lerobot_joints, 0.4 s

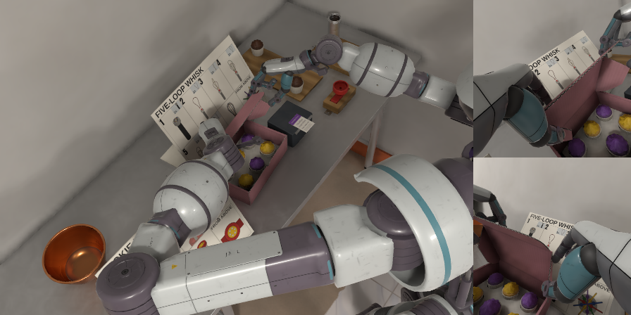R joints 52 21 -46 89 74 -49 -6, 707 131 1013, -8 54 -84, 64 67 37, 23, tips 22 31 152, 21 95 155, 9 54 86. L joints 89 79 -103 126 20 -44 88, 603 336 1019, 27 -15 -95, -96 -9 -26, 31, tips 23 -23 154, 22 -92 155, 9 -56 92. Torso joints 557. Base. Camera -251 564 2159, 56 -18 -81, -43 -90 -10
{"right_j1.pos": 52.0, "right_j2.pos": 20.6, "right_j3.pos": -45.6, "right_j4.pos": 89.3, "right_j5.pos": 74.2, "right_j6.pos": -49.3, "right_j7.pos": -6.3, "right_grip.pos": 19, "right_thumb_x.pos": 21.7, "right_thumb_y.pos": 31.0, "right_thumb_z.pos": 152.5, "right_index_x.pos": 21.2, "right_index_y.pos": 95.4, "right_index_z.pos": 154.7, "right_middle_x.pos": 8.7, "right_middle_y.pos": 53.7, "right_middle_z.pos": 85.7, "left_j1.pos": 89.0, "left_j2.pos": 79.2, "left_j3.pos": -103.1, "left_j4.pos": 125.8, "left_j5.pos": 20.0, "left_j6.pos": -43.8, "left_j7.pos": 87.9, "left_grip.pos": 26, "left_thumb_x.pos": 22.5, "left_thumb_y.pos": -23.3, "left_thumb_z.pos": 153.9, "left_index_x.pos": 21.6, "left_index_y.pos": -92.4, "left_index_z.pos": 154.9, "left_middle_x.pos": 8.8, "left_middle_y.pos": -56.1, "left_middle_z.pos": 92.2, "t1.pos": 556.7, "forward.pos": 0.0, "left.pos": 0.0, "turn_left.pos": 0.0}

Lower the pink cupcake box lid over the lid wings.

{"right_j1.pos": 53.1, "right_j2.pos": 21.9, "right_j3.pos": -44.9, "right_j4.pos": 90.9, "right_j5.pos": 75.2, "right_j6.pos": -51.1, "right_j7.pos": -5.7, "right_grip.pos": 20, "right_thumb_x.pos": 21.7, "right_thumb_y.pos": 27.9, "right_thumb_z.pos": 152.5, "right_index_x.pos": 22.7, "right_index_y.pos": 88.5, "right_index_z.pos": 154.5, "right_middle_x.pos": 8.7, "right_middle_y.pos": 54.9, "right_middle_z.pos": 82.2, "left_j1.pos": 88.6, "left_j2.pos": 79.7, "left_j3.pos": -102.5, "left_j4.pos": 126.7, "left_j5.pos": 19.0, "left_j6.pos": -44.8, "left_j7.pos": 89.5, "left_grip.pos": 7, "left_thumb_x.pos": 22.0, "left_thumb_y.pos": -30.8, "left_thumb_z.pos": 152.5, "left_index_x.pos": 21.2, "left_index_y.pos": -92.1, "left_index_z.pos": 154.9, "left_middle_x.pos": 8.8, "left_middle_y.pos": -50.1, "left_middle_z.pos": 94.2, "t1.pos": 556.4, "forward.pos": 0.2, "left.pos": 0.1, "turn_left.pos": 0.0}
